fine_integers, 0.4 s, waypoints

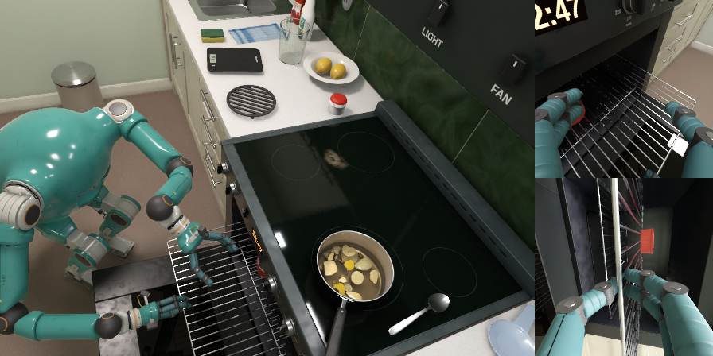R 646 -195 542, 67 71 -22, 15 16 98, 2, tips 0 -11 146, 12 8 147, -12 9 147. L 741 -130 786, 83 -7 -56, -10 -99 -2, 104, tips 0 61 146, 12 -60 147, -12 -60 147. Camera 975 -590 1764, -18 63 -75, 92 38 10
64634,-19520,54212,7918,19963,16000,194,0,-1052,14552,1152,849,14659,-1151,855,14676,74103,-12984,78623,27430,-1593,14606,10425,0,6142,14564,1151,-5993,14663,-1151,-5993,14663

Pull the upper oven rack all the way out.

64170,-20224,54137,7964,19992,15951,1704,0,-2141,14498,1151,2061,14578,-1151,2067,14594,74637,-8603,72159,27936,1233,15975,10427,0,6076,14560,1151,-6028,14656,-1152,-6028,14656
